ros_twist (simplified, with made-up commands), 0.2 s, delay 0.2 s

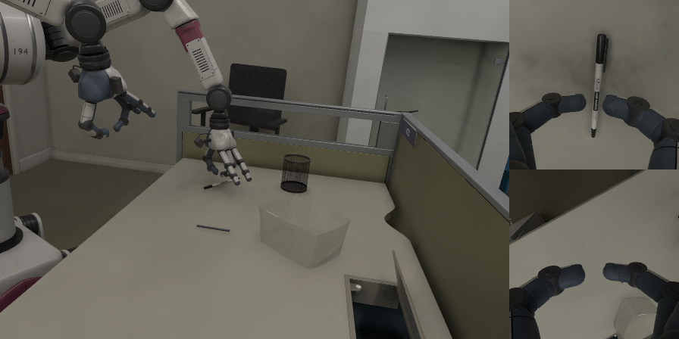R 539 103 217, -4 23 -97, -11 97 24, 16, tips 0 -18 129, 23 103 129, 0 16 131, -23 103 129. L 541 466 33, 6 0 -100, -99 11 -6, 15, tips 0 17 128, 23 -100 132, 0 -15 130, -23 -101 130. Camera 1277 -394 446, -55 77 -32, 80 60 8

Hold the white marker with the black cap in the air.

right_twist: {linear: {x: 0.000, y: 0.000, z: 0.000}, angular: {x: 0.00, y: 0.00, z: 0.00}}
right_gripper: {position: 0.016}
right_thumb: {thumb_x: 0.000, thumb_y: 0.000, thumb_z: 0.000}
right_index: {index_x: 0.000, index_y: 0.000, index_z: 0.000}
right_middle: {middle_x: 0.000, middle_y: 0.000, middle_z: 0.000}
right_ring: {ring_x: 0.000, ring_y: 0.000, ring_z: 0.000}
left_twist: {linear: {x: 0.000, y: 0.007, z: -0.051}, angular: {x: 0.00, y: 0.00, z: 0.00}}
left_gripper: {position: 0.016}
left_thumb: {thumb_x: 0.000, thumb_y: 0.000, thumb_z: 0.000}
left_index: {index_x: 0.000, index_y: -0.006, index_z: -0.005}
left_middle: {middle_x: 0.000, middle_y: 0.000, middle_z: 0.000}
left_ring: {ring_x: 0.000, ring_y: 0.000, ring_z: 0.000}
